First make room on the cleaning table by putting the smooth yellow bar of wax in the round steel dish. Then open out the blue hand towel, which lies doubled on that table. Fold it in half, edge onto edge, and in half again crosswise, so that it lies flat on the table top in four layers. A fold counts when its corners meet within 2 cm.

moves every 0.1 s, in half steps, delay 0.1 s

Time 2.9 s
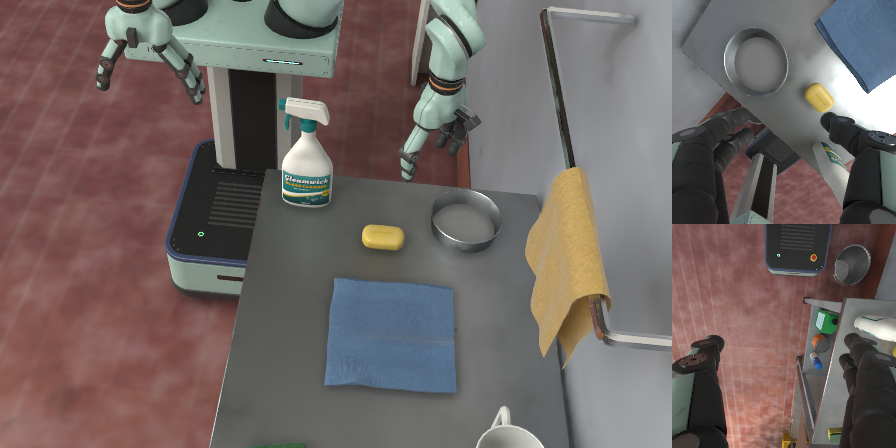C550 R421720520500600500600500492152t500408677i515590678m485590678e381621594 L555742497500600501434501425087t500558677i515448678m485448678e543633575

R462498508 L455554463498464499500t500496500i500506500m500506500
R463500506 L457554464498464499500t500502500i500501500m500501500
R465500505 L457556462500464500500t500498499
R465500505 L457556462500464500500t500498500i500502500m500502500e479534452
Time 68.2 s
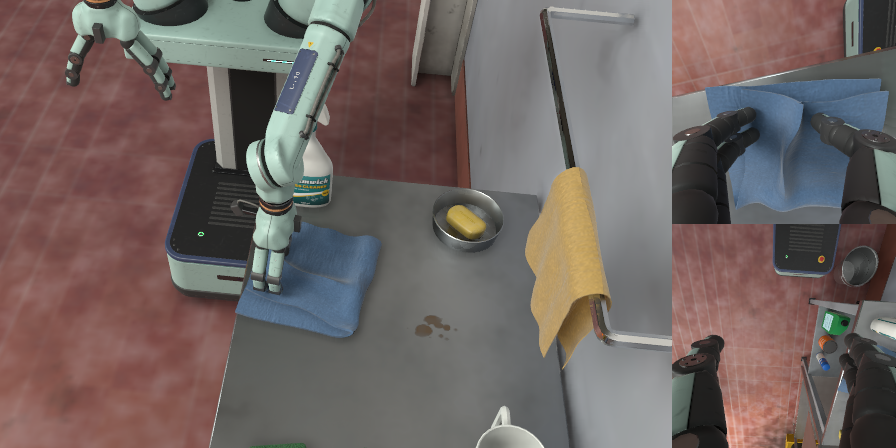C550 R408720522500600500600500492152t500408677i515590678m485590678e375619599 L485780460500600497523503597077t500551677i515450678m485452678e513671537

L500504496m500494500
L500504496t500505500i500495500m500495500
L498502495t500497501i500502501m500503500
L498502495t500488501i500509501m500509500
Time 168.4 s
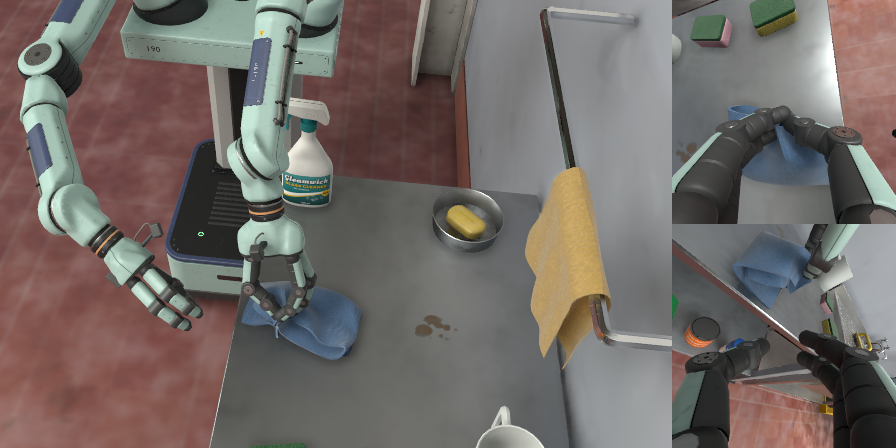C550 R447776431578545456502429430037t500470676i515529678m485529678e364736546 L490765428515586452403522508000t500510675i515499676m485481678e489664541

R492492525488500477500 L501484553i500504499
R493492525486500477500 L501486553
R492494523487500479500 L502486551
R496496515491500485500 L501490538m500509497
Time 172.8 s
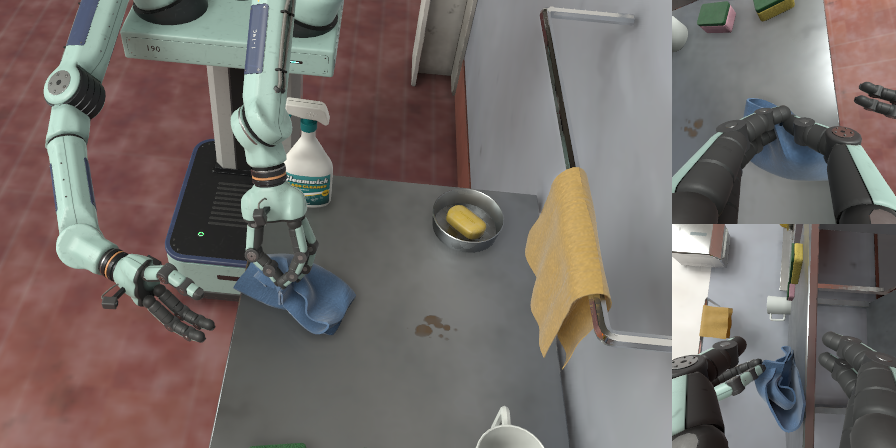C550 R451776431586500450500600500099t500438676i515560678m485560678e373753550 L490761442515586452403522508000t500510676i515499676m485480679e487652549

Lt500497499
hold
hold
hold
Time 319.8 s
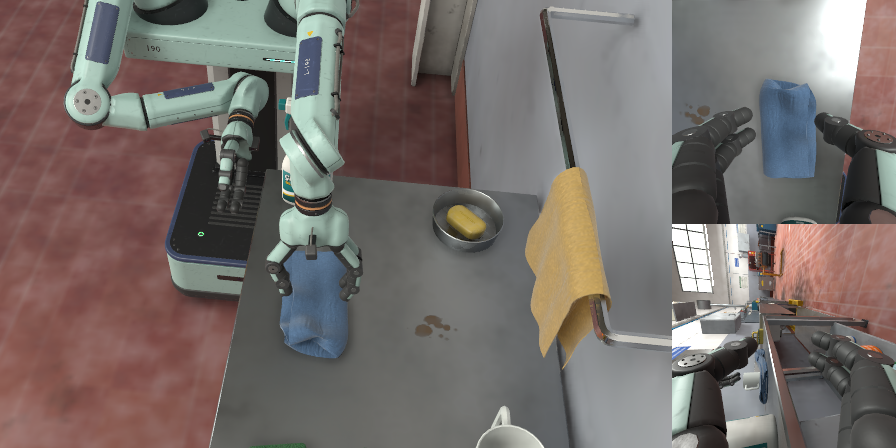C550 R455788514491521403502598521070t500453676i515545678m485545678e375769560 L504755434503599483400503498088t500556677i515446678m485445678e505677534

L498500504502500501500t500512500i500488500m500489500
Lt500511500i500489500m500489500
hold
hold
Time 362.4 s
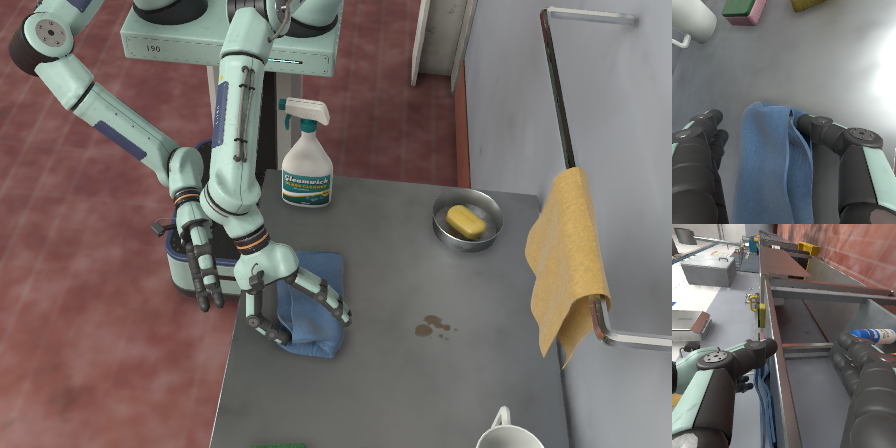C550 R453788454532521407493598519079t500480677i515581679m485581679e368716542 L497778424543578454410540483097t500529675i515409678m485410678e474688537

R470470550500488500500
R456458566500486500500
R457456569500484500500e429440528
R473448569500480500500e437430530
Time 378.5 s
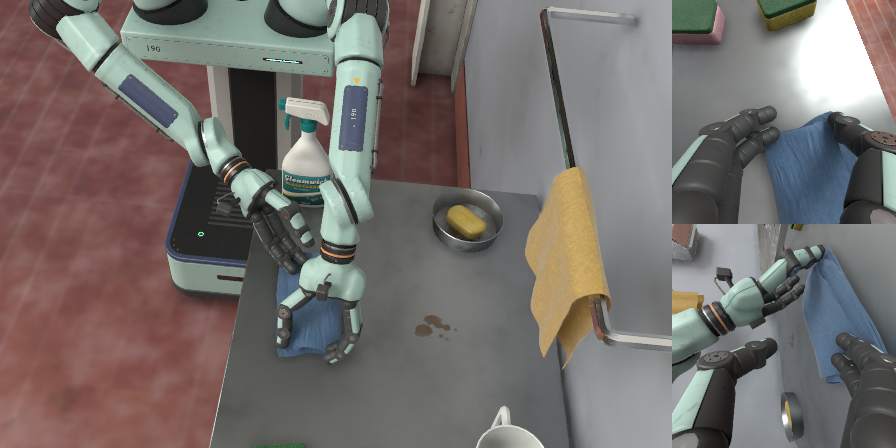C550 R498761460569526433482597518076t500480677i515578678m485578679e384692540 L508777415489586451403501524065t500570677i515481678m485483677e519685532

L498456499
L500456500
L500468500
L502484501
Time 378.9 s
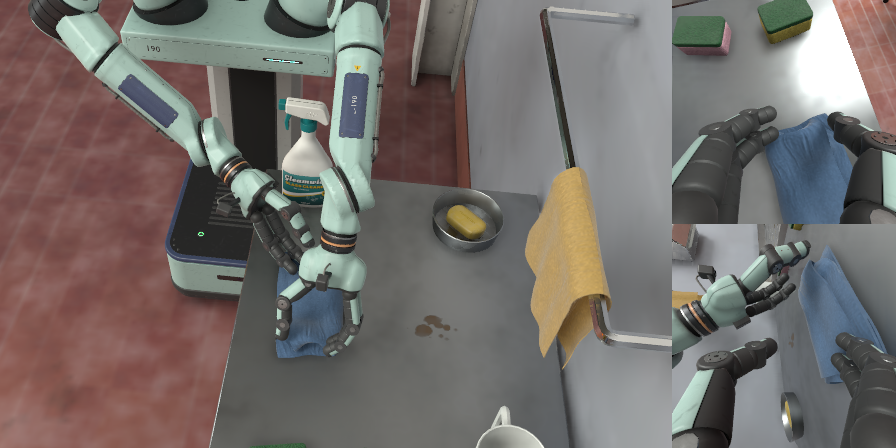C550 R498761460569526433482597518076t500480677i515578678m485578679e384692540 L507769416489586451403501524066t500570677i515481678m485482678e519680534

hold
L500500500
hold
hold
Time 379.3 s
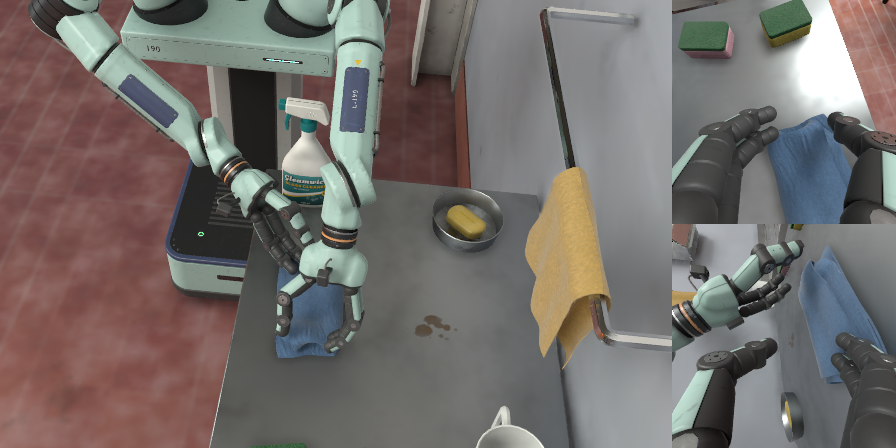C550 R498761460569526433482597518076t500480677i515578678m485578679e384692540 L508768415489586451403501524066t500570677i515481678m485482678e519680534

R500500500 L500498500
L500496500
L500496500
L500496500
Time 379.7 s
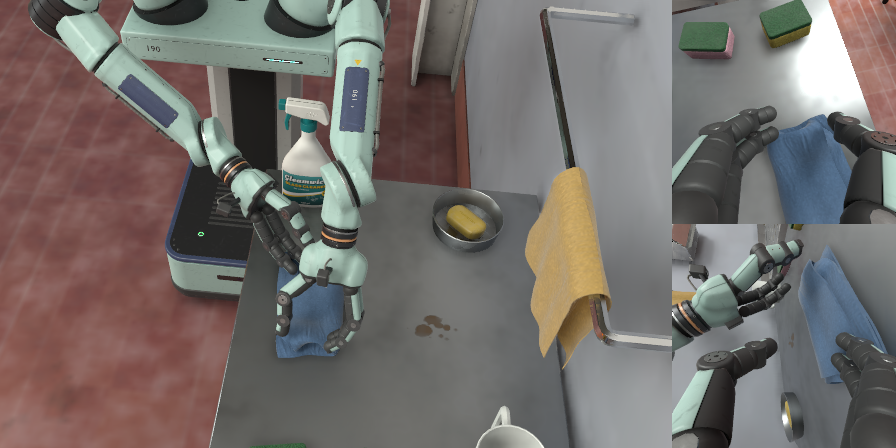C550 R498761460569526433482597518076t500480677i515578678m485578679e384692540 L508768415489586451403501524066t500570677i515481678m485482678e519680534

hold
L500496500
hold
hold
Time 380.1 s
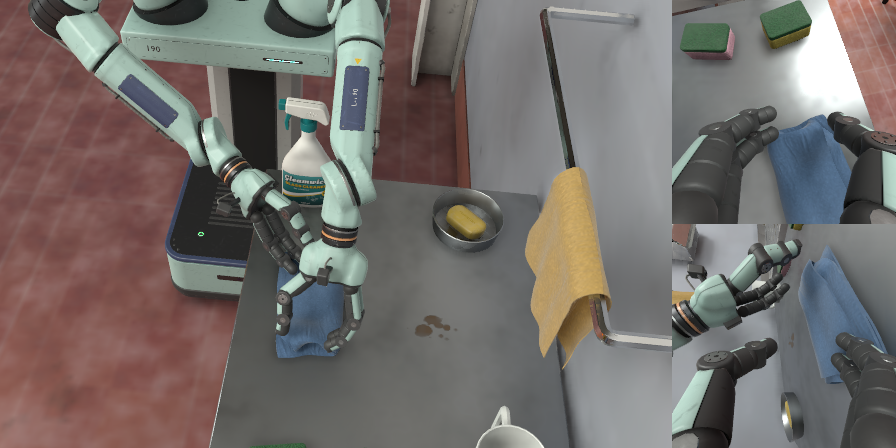C550 R498761460569526433482597518076t500480677i515578678m485578679e384692540 L508767415489586451403501524066t500570677i515481678m485482678e519679534

hold
Lt500494499i500488500m500488500
Lt500494500i500485502m500486502
Li500480504m500480504
Li500480503m500480503
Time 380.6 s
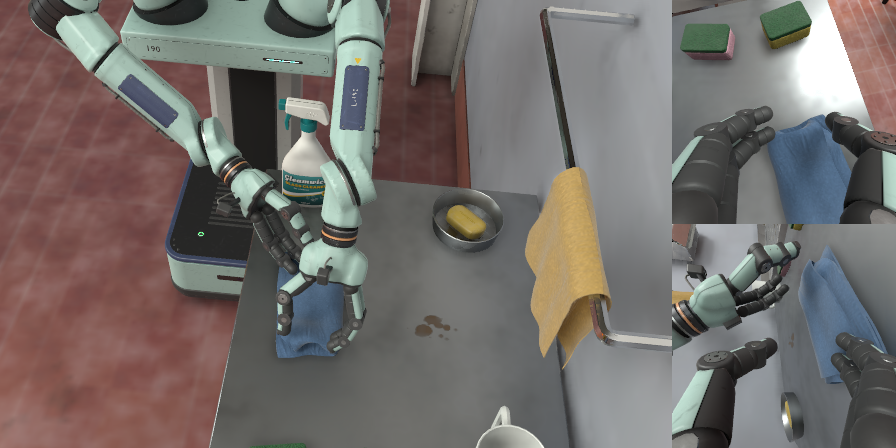C550 R498761460569526433482597518076t500480677i515578678m485578679e384692540 L508767415489586451403501524071t500565677i515470679m485471679e519679534

Li500481501m500482501
Li500484499m500485499
Li500485498m500485498
Li500485498m500485498
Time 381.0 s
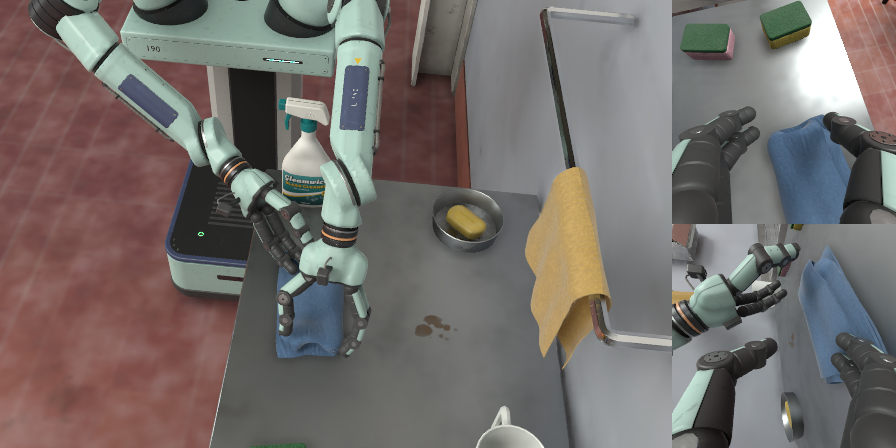C550 R498761460569526433482597518076t500480677i515578678m485578679e384692540 L508767415489586451403501524092t500564677i515449681m485450681e519679534

Li500487498m500485498
Lm500490498
hold
hold
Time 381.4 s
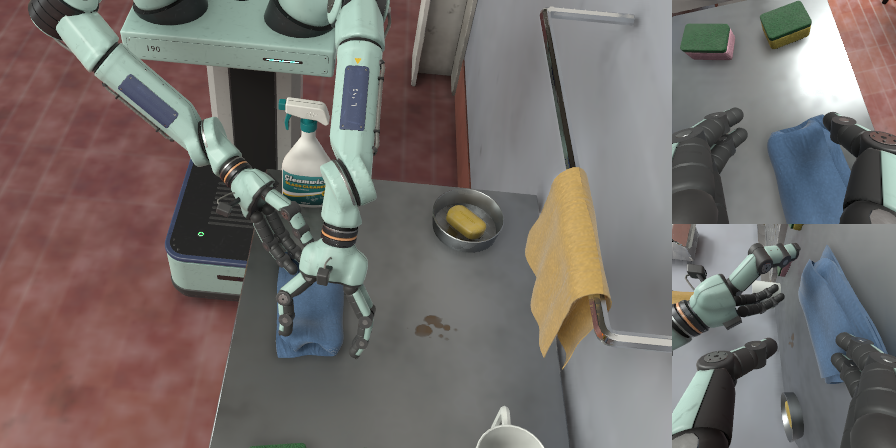C550 R498761460569526433482597518076t500480677i515578678m485578679e384692540 L508767415489586451403501524106t500564677i515435679m485435679e519679534

L498504510508498492500
L494510524514498487500
Ri500502500 L488512532521498481500
L491514537525496478500
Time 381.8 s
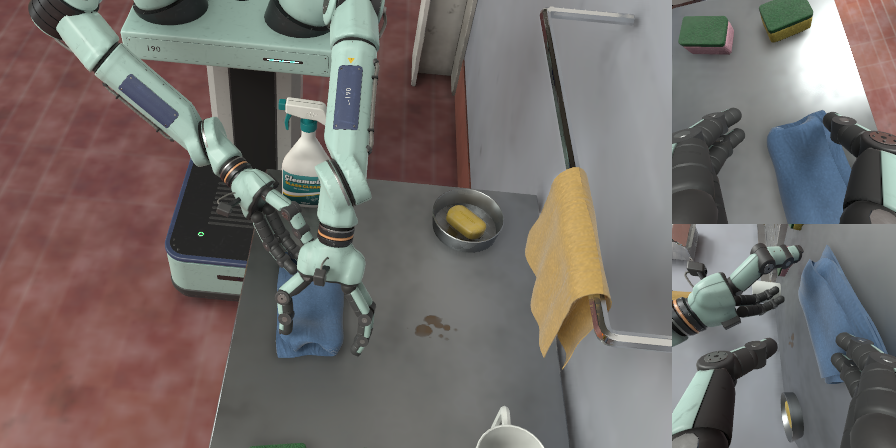C550 R498761460569526433482597518076t500480677i515578678m485578679e384692540 L507768419494590457403505523107t500564677i515434678m485433678e513680533

L489512535524496480500
L492510529520498483500
L495506517
L499502508504498495500
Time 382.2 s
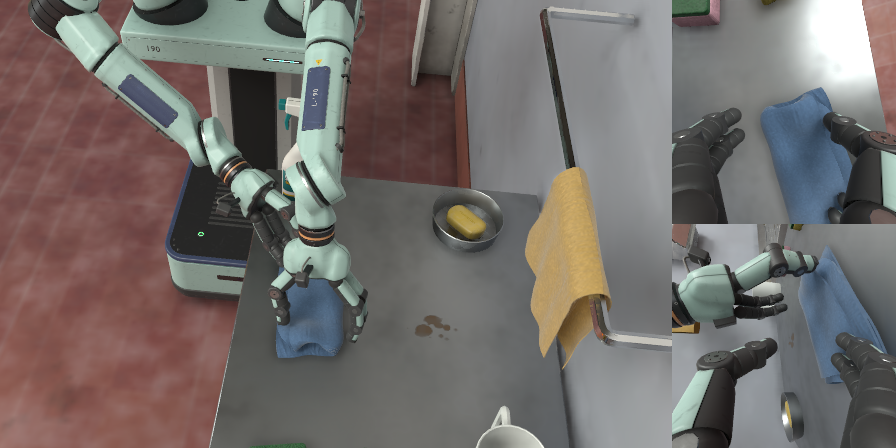C550 R498760460569526433482597518076t500480677i515578679m485578679e384692540 L506771425507595471404514523107t500564677i515434678m485433678e506683532

hold
hold
hold
hold
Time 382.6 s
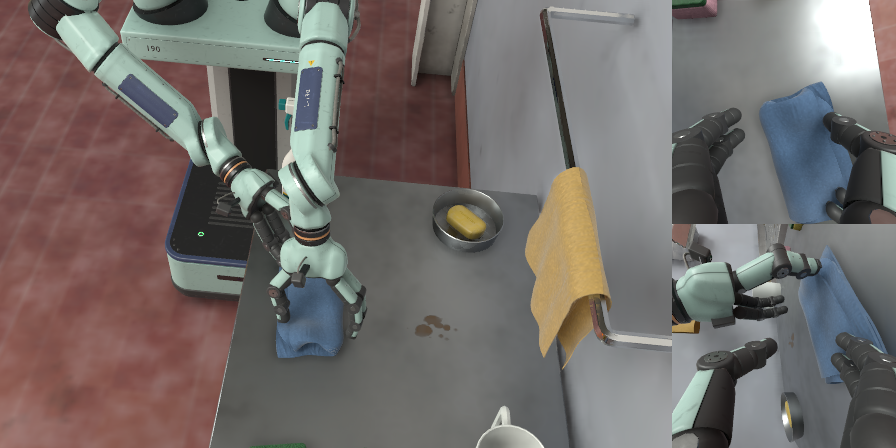C550 R498761460569526433482597518076t500480677i515578679m485578679e384692540 L506771426508595471404515522107t500564677i515434678m485433678e505683532

L500502500
L497504501
L497506503
L494506504
L494506504
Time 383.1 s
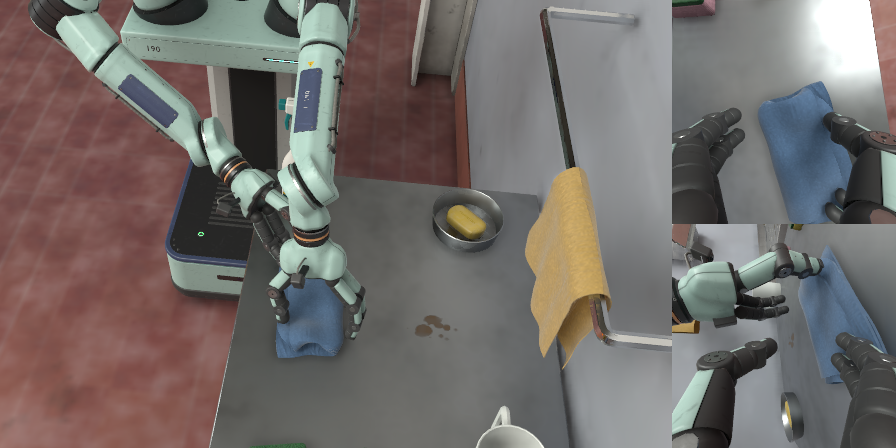C550 R498761460569526433482597518076t500480677i515578679m485578679e384692540 L505772426508595471404515522107t500564677i515434678m485433678e505683532

L495510502
L497512503
L497512503
L499510502
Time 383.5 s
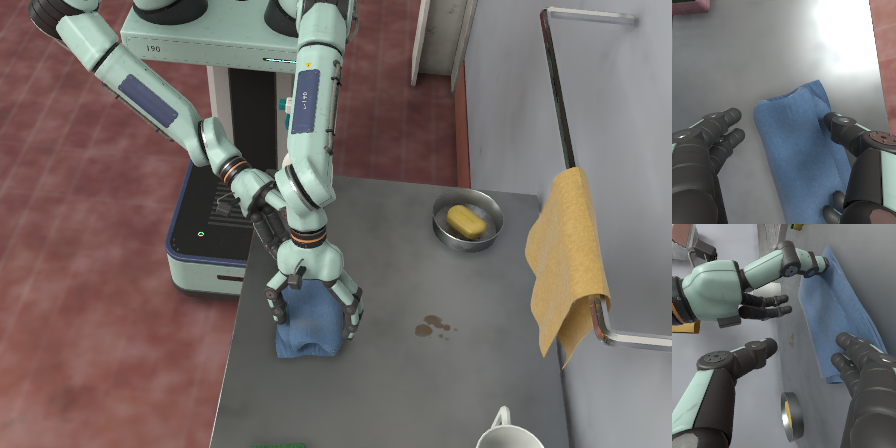C550 R498761460569526433482597518076t500480677i515578679m485578679e384692540 L504774427508595471404515522107t500564677i515434678m485433678e504683532

L500512500
L500512500
L500512500
L500510500
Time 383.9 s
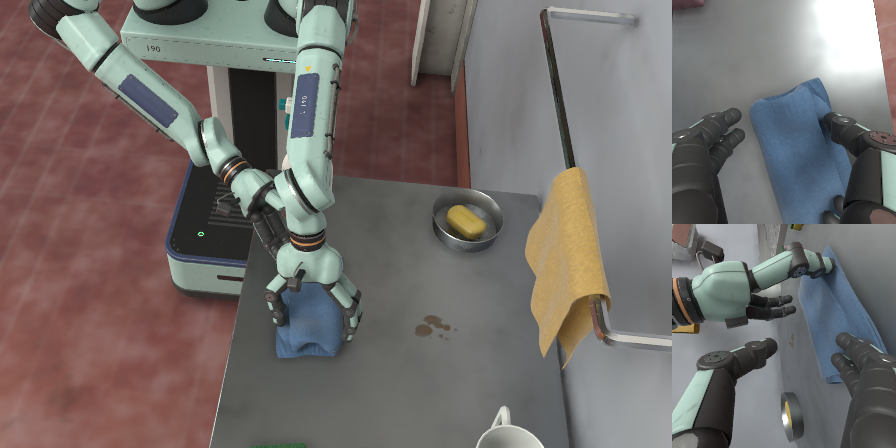C550 R498761460569526433482597518076t500480677i515579679m485578679e384692540 L504776427508595471404515522107t500564677i515434678m485433678e504684532

L500510500
hold
L500504500
hold
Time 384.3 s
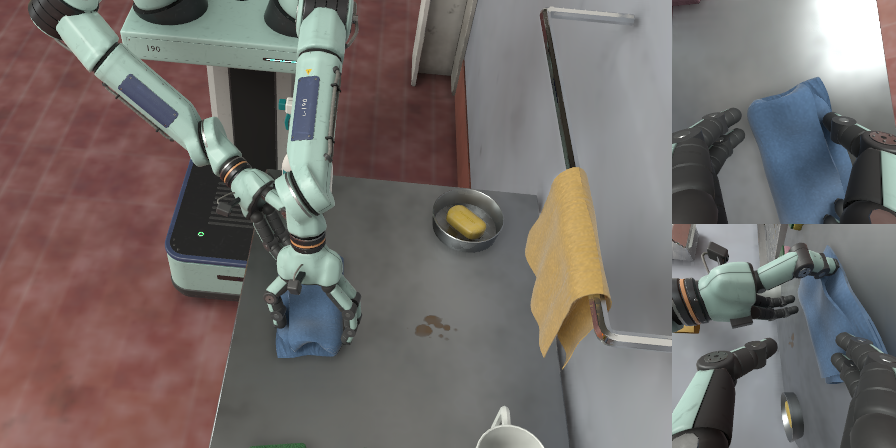C550 R498760460569526433482597518076t500480677i515578679m485578679e384692540 L504777427508595471404514522107t500564677i515434678m485433678e504685532

hold
L500506500
L500508500
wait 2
R499500502
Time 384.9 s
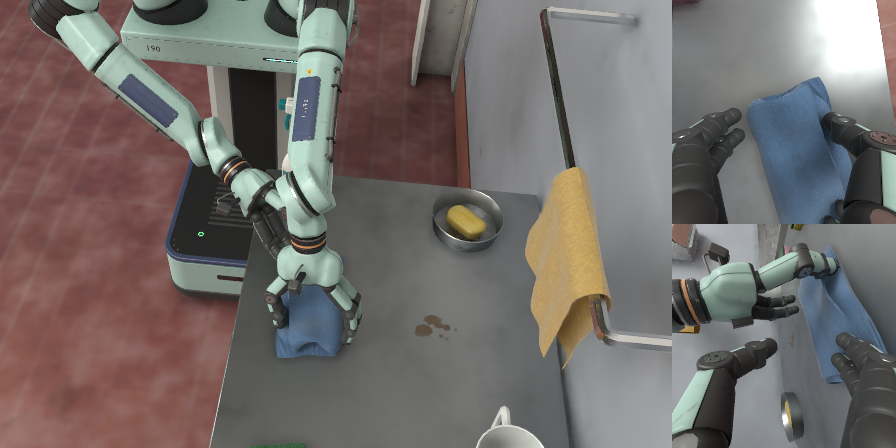C550 R498760460569526433482597518076t500480677i515578679m485578679e384692540 L504778427507596471404514522107t500563677i515434678m485433678e505685532

R498500506
R499500508
R499500508
R498500510
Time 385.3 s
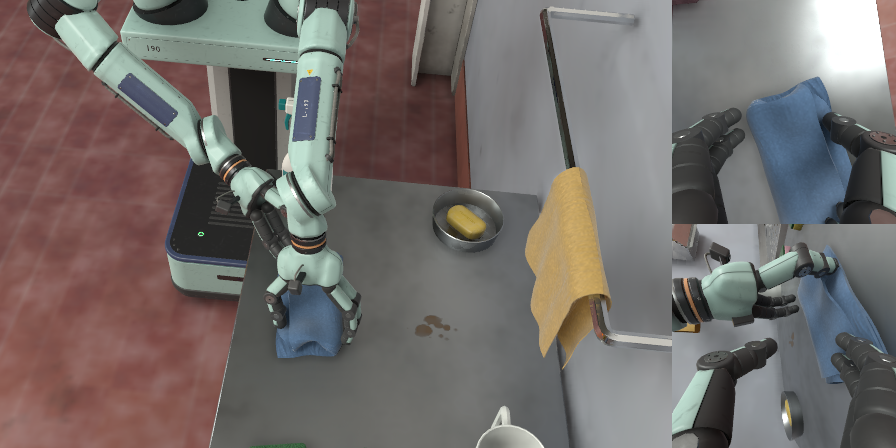C550 R497760462569526433482597518076t500480677i515578679m485578679e384691540 L504778427507596471403514522107t500563677i515434678m485433678e505685532

R496502509
R497502507
R499500506
R500500504
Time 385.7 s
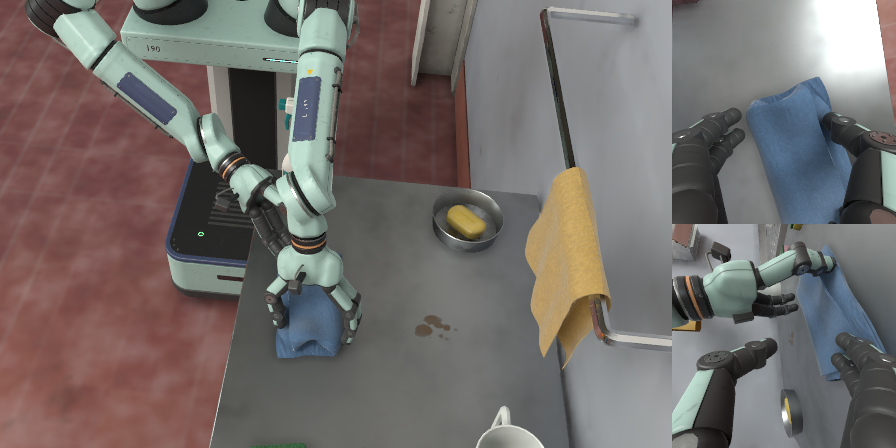C550 R497760463569525433482597518076t500480677i515578679m485578679e383691540 L504778427507596471403514522107t500563677i515434678m485433678e505685532

hold
hold
L501478498
L503448499
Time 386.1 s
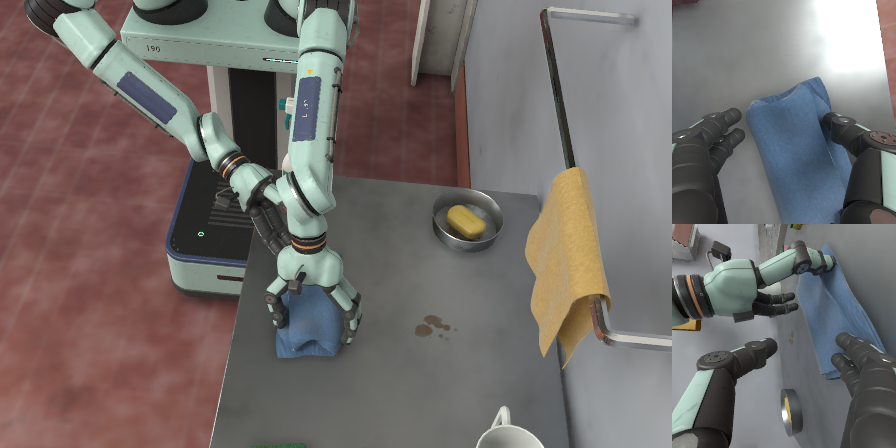C550 R497760464569526433482597518076t500480677i515579679m485578678e383691540 L504777427507596472404514522107t500564677i515434678m485433678e505684532

L507428499
L511430500501502498500
L510456498
L503484499
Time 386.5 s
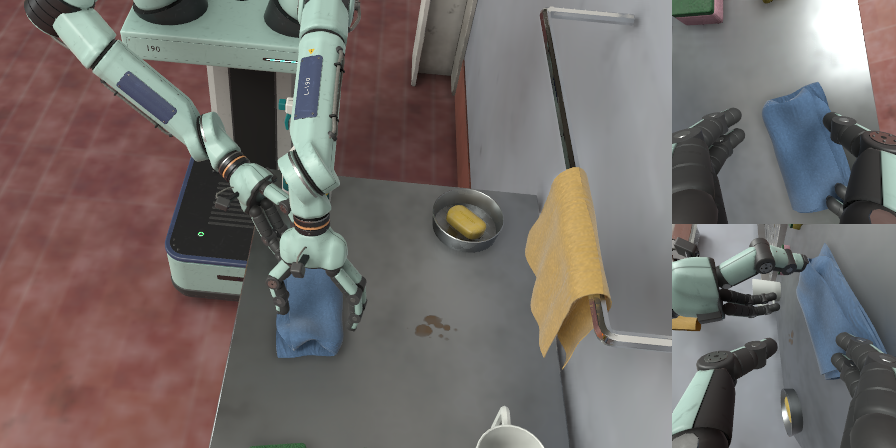C550 R497760464569526433482597518076t500480677i515579679m485578678e383691540 L506764427508595471404515523107t500564677i515434678m485433678e505679533

L500500500
hold
hold
hold
R499490502
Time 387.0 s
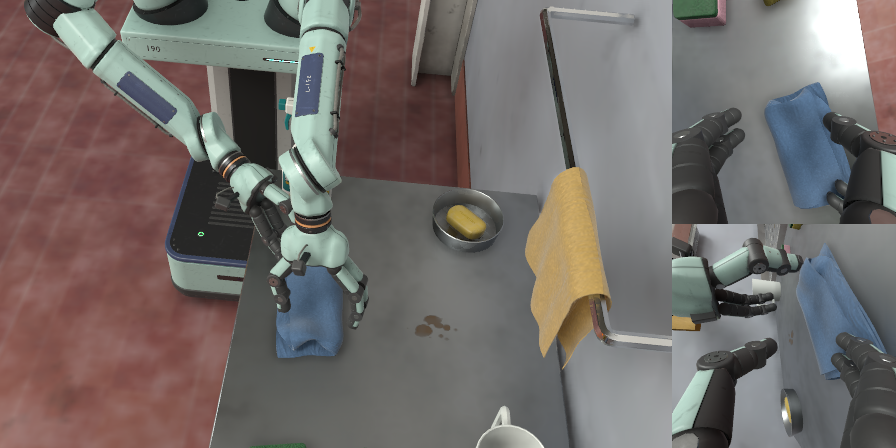C550 R497760464569526433482597518076t500480677i515579679m485578678e383691540 L506764427508596472404515523107t500564677i515434678m485433678e505679533

R499478502
R500470500
R500472500
R500482500
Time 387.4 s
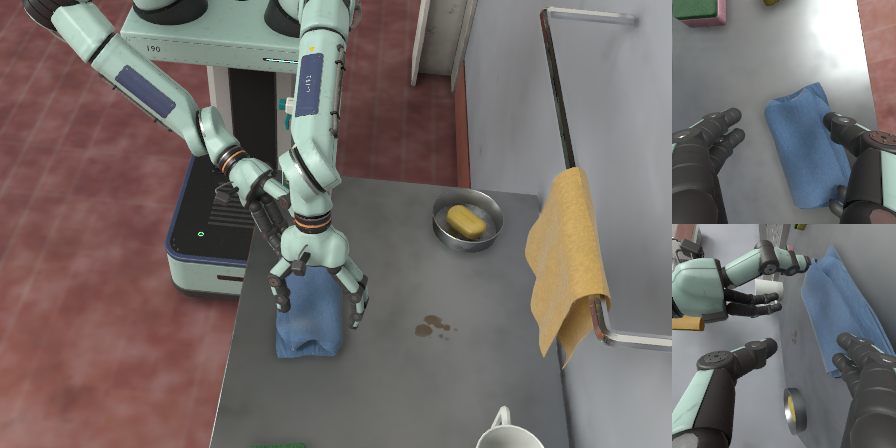C550 R497755464569526433482597518078t500480677i515580678m485580678e382687541 L506764427508596472404515523107t500564677i515434678m485433678e505679533

hold
hold
hold
R471500518500502500500
R441500536498504499500e451480514
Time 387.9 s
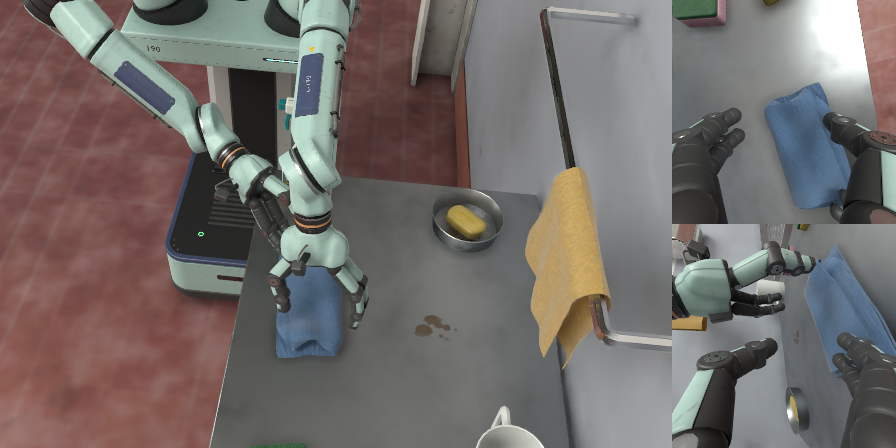C550 R497755464569526433482597518078t500480677i515580678m485580678e381686542 L506764427508596472404515523107t500564677i515434678m485433678e505679533

R419500548498504499500e433476519
R412500553498504499500
R408500556500504500500
R408502556500506500500
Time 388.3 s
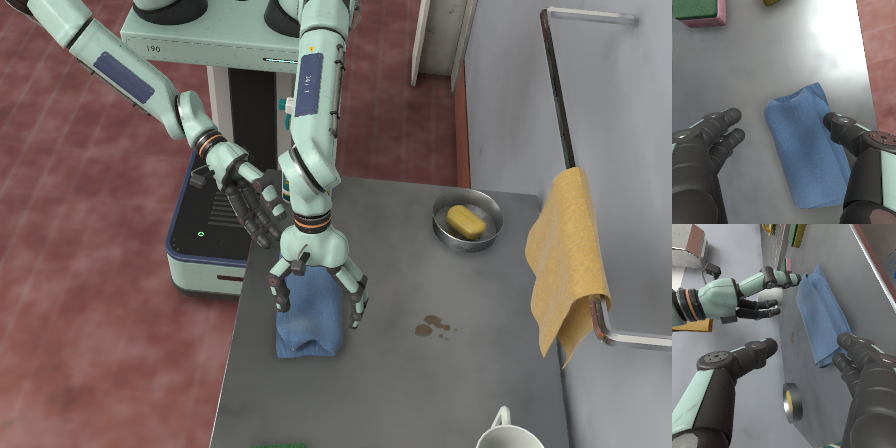C550 R480755474567525430483597518078t500480677i515580678m485580678e365681547 L506764427508596472404515523107t500564677i515434678m485433678e505679533

R406508551498508499500e424494530
R406518540499510497500e432506527
R414538513497514497500e445530516
R422556484496520498500
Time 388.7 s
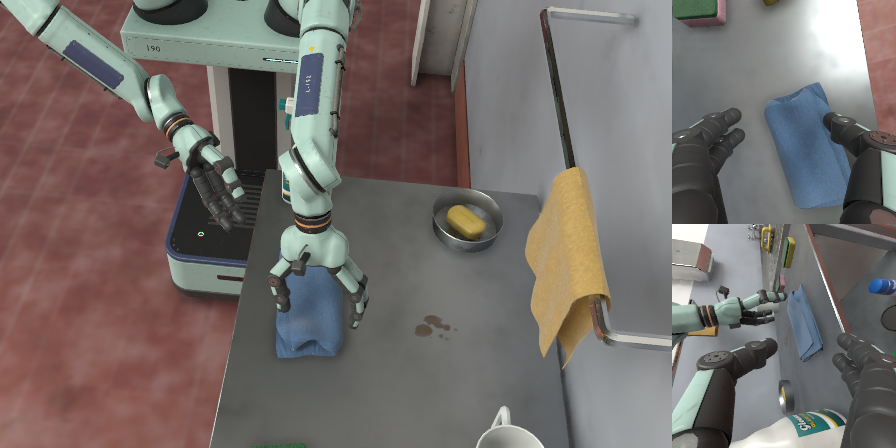C550 R460757483562524426484597519078t500480677i515580678m485580678e352682552 L506764427508596472404515523107t500564677i515434678m485433678e505679533

R429570467496524498500
R435574459497524497500
R455574448497526497500
R482570436498526499500e533580475
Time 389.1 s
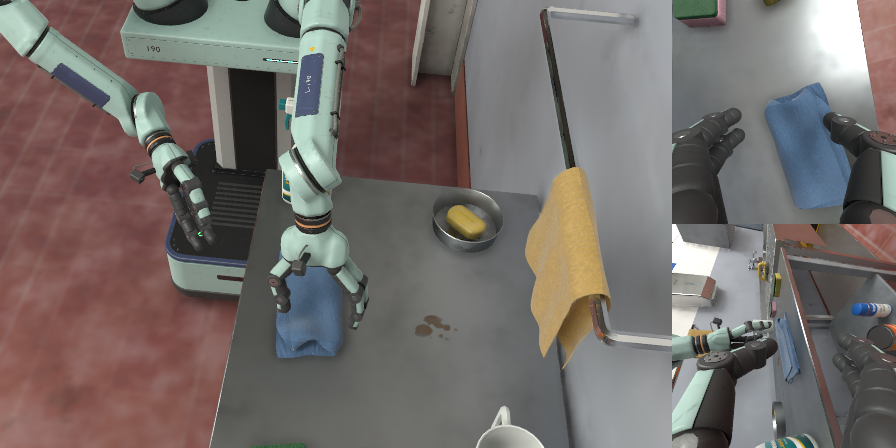C550 R446771476550521416489598518078t500480677i515580678m485580678e348699550 L506764427508596472404515523107t500564677i515434678m485433678e505679533

R516562426500524500500e561570465 Le500502500
R539554423500520500500e577564463 Le500498500
R547544426500518500500
R541538439500516500500
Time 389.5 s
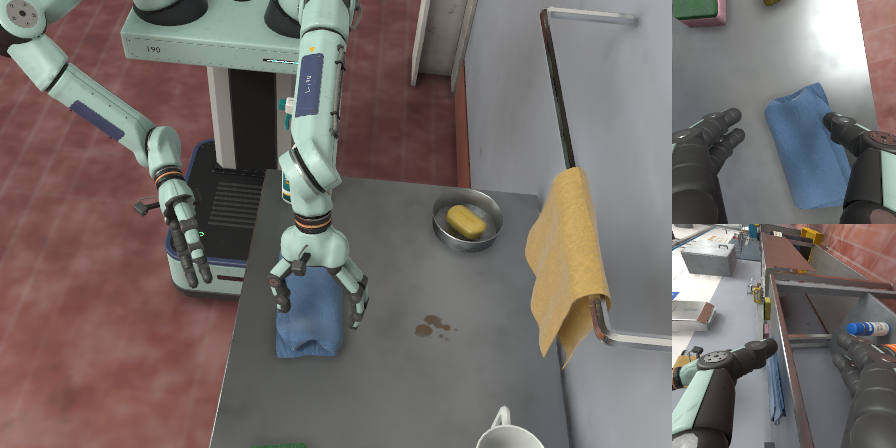C550 R449784461537520409492598519078t500480677i515580678m485580678e361713544 L506763427508596471404515523107t500564677i515434678m485433678e505679533

R527520464
R512506488
hold
hold
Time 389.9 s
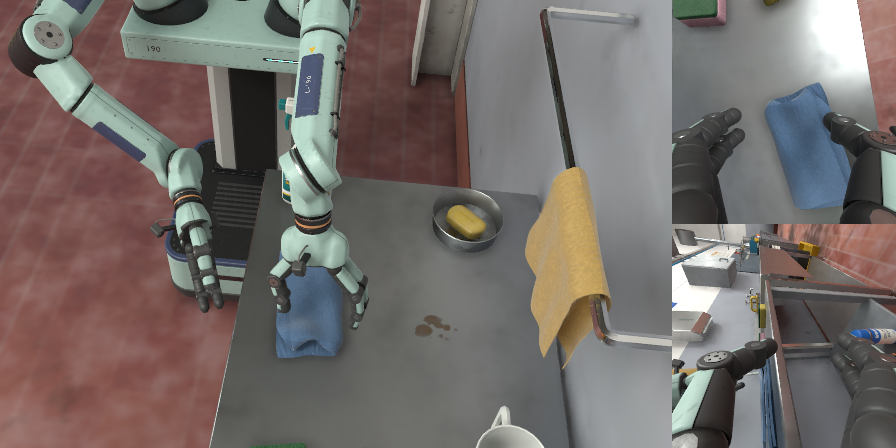C550 R453788454532520407494598519078t500480677i515580678m485580678e367717542 L506764427508596472404515523107t500564677i515434678m485433678e505679533

hold
hold
hold
R503498499
hold
